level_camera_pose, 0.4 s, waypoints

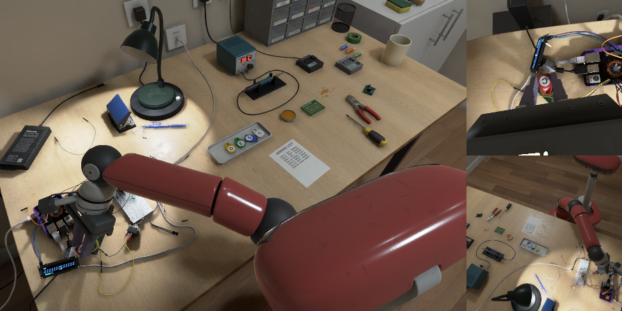R -321 665 275, -37 85 -38, -72 0 69, 27. Camera 693, 2 77 63, 100 -3 0
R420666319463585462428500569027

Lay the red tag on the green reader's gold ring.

R421668321463585462428500569000
